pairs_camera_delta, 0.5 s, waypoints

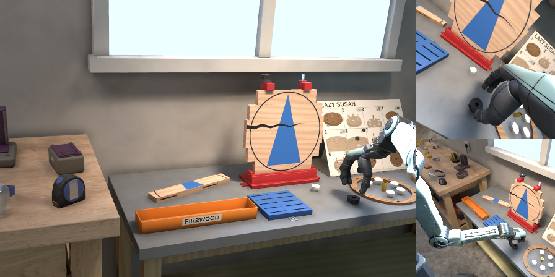R 490 154 1487, -6 95 31, -36 -31 88, 58, tips 19 17 148, 31 94 150, 9 95 150, -13 49 74. Base. Camera 638, 6 -95 -31

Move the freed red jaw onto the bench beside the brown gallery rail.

position x=-34 y=-190 z=+20 rotation rx=+10.2 ry=+0.4 rz=+1.4 grip=+4 thumb thumb_x=+1 thumb_y=-2 thumb_z=+0 index index_x=+0 index_y=+3 index_z=+0 middle middle_x=+0 middle_y=+2 middle_z=+0 ring ring_x=+0 ring_y=-1 ring_z=+6 | base forward=+0 left=+0 turn_left=+0.0
